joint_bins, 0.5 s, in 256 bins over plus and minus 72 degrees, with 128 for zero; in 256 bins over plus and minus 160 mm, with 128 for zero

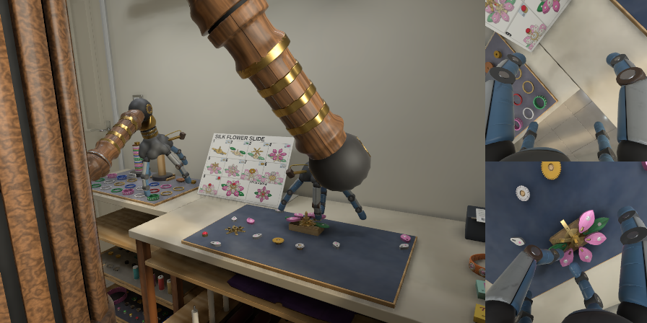R joints 48 36 -74 89 35 -98 18, 669 -240 72, 0 1 -100, 98 18 0, 22, tips 0 -20 178, 126 0 172, 0 22 178, -130 0 170. L joints 6 0 10 120 5 -100 76, 582 354 144, 34 0 -94, 0 -100 0, 195, tips 0 110 179, 110 0 179, 0 -110 179, -110 0 179. Torso joints 491. Base. Camera -298 -603 470, 81 55 -21, 55 -83 -4

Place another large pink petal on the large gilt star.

128 127 128 127 127 129 128 10 128 128 128 128 128 128 128 128 128 128 128 128 128 128 128 128 128 128 128 255 128 128 128 128 128 128 128 128 128 128 128 128 128 128 128 128
